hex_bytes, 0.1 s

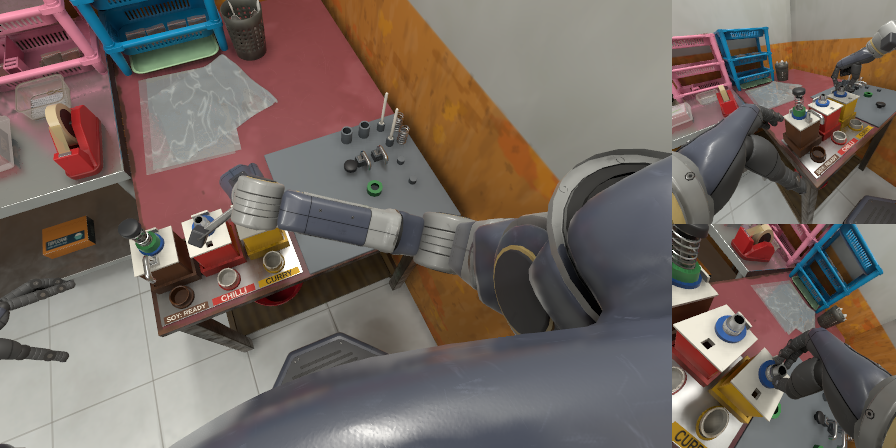R -184 602 339, 3 99 14, -60 -9 79, 16, tips 15 30 125, 24 60 125, 6 62 125, -10 43 56, -22 42 51. L -463 572 95, 55 79 26, 8 26 -96, 96, tips 15 12 123, 21 -106 124, 4 -106 125, -13 -107 122, -28 -104 102. Base. Head -22 64. Camera 764, 0 90 44, 100 0 0

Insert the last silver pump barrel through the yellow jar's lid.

7FE8037CD800800800C278007E480080182280080081E801802802811800800800800800800800800800000800800800800800800800800800800800800800800800800800800800800
